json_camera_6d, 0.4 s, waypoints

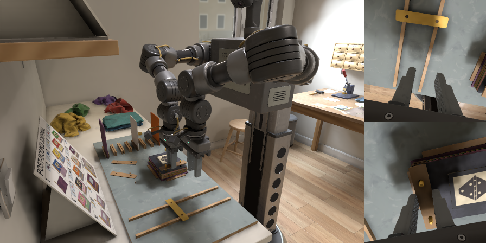R -41 162 910, 2 93 36, -47 -31 82, 23. L 39 157 760, 1 93 36, -47 -32 82, 31. Base. Camera 1371, -1 -93 -36
{"right": {"position": [-0.041, 0.162, 0.910], "rotation": [-0.880, 0.184, -0.438, -0.475, -0.311, 0.823], "gripper": 0.023}, "left": {"position": [0.039, 0.157, 0.760], "rotation": [-0.883, 0.177, -0.435, -0.470, -0.317, 0.824], "gripper": 0.031}, "base": [0.000, 0.000, 0.000]}

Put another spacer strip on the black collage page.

{"right": {"position": [-0.040, 0.168, 0.913], "rotation": [-0.884, 0.181, -0.430, -0.467, -0.313, 0.827], "gripper": 0.000}, "left": {"position": [0.039, 0.157, 0.760], "rotation": [-0.883, 0.177, -0.435, -0.470, -0.317, 0.824], "gripper": 0.031}, "base": [0.000, 0.000, 0.000]}
